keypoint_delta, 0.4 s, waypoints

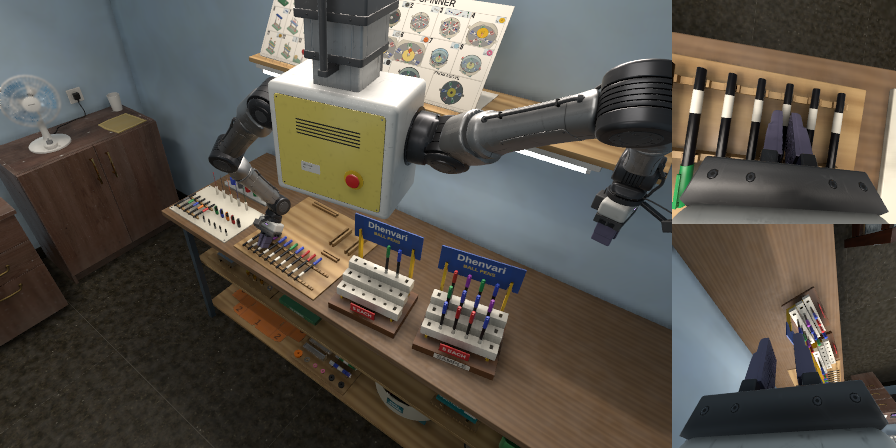R 602 638 740, 0 100 0, -74 0 -67, 24. L -296 1138 1274, -37 82 -44, -76 0 65, 8. Base. Camera 1171, -1 63 78, 100 1 0

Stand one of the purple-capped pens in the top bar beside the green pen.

R500500500 L503473494507503500500504506
